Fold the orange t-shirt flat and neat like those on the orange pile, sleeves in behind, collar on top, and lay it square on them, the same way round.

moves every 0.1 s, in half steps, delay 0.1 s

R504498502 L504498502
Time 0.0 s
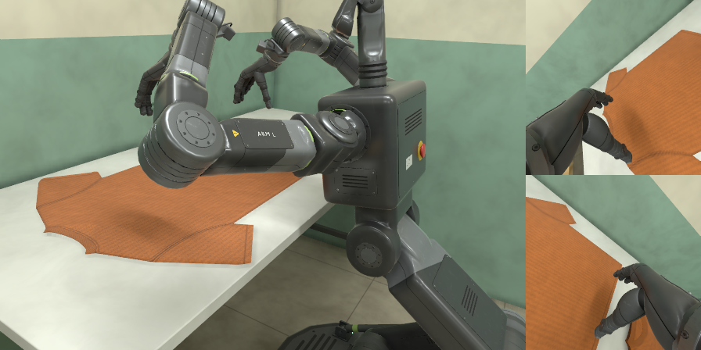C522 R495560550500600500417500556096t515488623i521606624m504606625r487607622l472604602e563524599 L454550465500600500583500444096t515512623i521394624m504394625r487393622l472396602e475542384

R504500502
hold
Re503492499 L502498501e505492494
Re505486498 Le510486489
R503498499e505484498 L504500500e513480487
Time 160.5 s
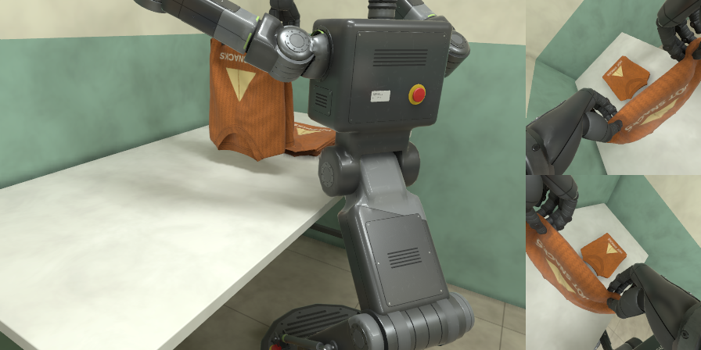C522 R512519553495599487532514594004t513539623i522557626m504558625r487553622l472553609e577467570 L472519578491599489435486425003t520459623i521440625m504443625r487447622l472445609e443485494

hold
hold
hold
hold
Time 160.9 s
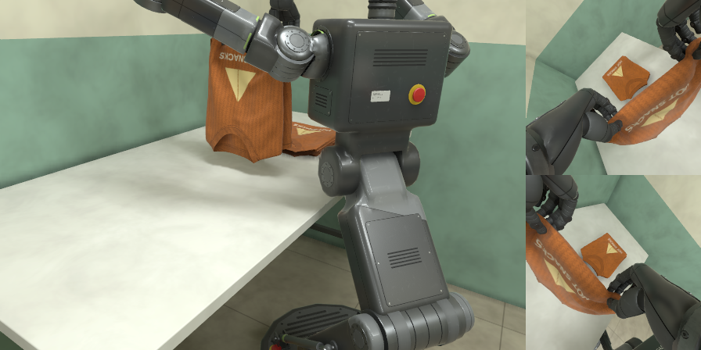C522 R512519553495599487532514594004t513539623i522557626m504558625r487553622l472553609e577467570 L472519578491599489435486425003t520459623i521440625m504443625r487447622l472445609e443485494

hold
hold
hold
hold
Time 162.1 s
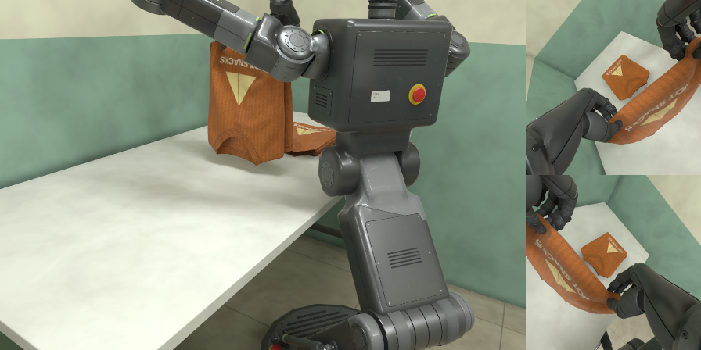C522 R512524553495599487532514594004t513539623i522557626m504558625r487553622l472553609e578465569 L472524578491599489435486425003t520459623i521440625m504443625r487447622l472445609e443487494

R506532505 L506532505
R509530509 L509530509
R511532510 L511532510
R511530510 L511530510
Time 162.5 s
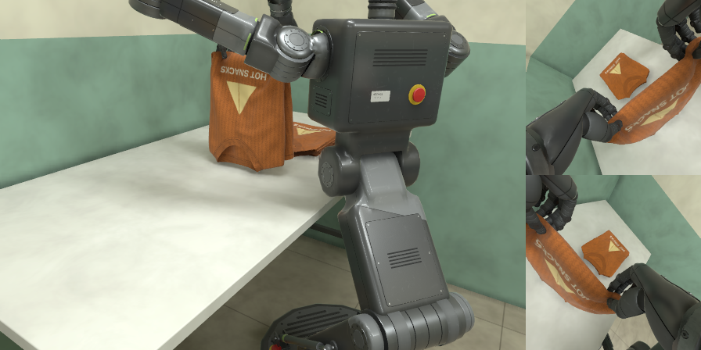C522 R513530555495599487532514594004t513539623i522557626m504558625r487553622l472553609e578466570 L473530579491599489435486425003t520459623i521440625m504443625r487447622l472445609e442488494

R512526512 L510526512
R512522517 L513522515
R513522518 L513522518
R516522517 L515520519
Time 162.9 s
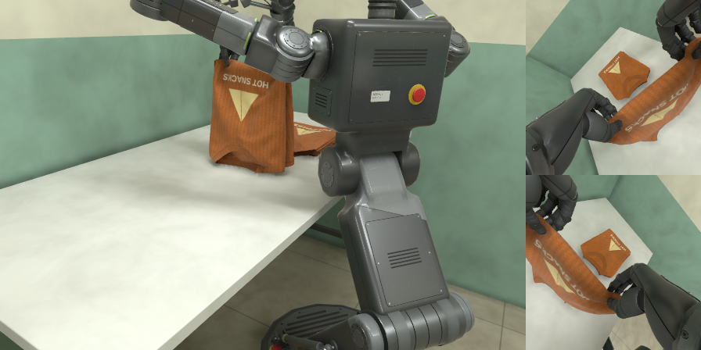C522 R515536558495599487532514594004t513539623i522557626m504558625r487553622l472553609e579468573 L475536582491599489435486425003t520459623i521440625m504443625r487447622l472445609e442489497

R516520517 L513520518e504496515
R513520518e504518520 L513520518
R513518515e502524523 L513518515
R513516515e504524524 L513516515
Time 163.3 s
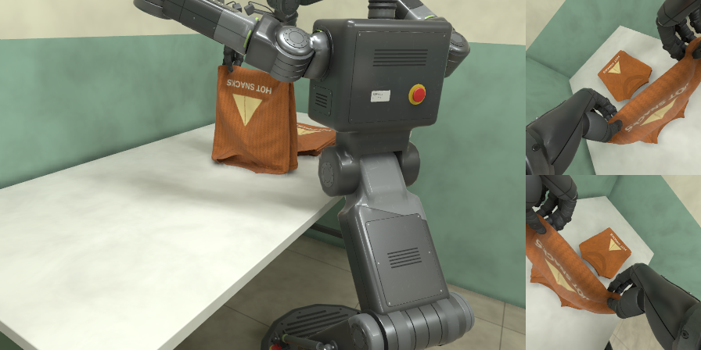C522 R518541562495599487532514594004t513539623i522557626m504558625r487553622l472553609e580471577 L478541586491599489435486425003t520459623i521440625m504443625r487447622l472445609e443489501

R513512515 L513512515
R514514516 L513512515
R515514514e505514516 L513514515
R513514513e505522521 L514514516
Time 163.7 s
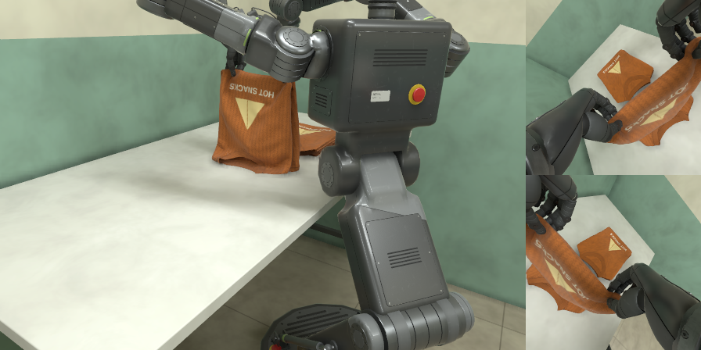C522 R520544565495599487532514594004t513539623i522557626m504558625r487553622l472553609e582474581 L479545590491599489435486425003t520459623i521440625m504443625r487447622l472445609e443489505

R513514515 L514514516
R513514515 L513514513
R509508509
hold
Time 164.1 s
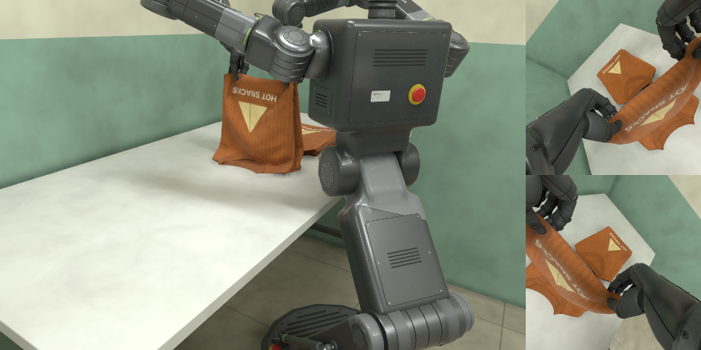C522 R522548569495599487532514594004t513539623i522557626m504558625r487553622l472553609e584478586 L482548593491599489435486425003t520459623i521440625m504443625r487447622l472445609e444489509

hold
hold
L503498499
hold
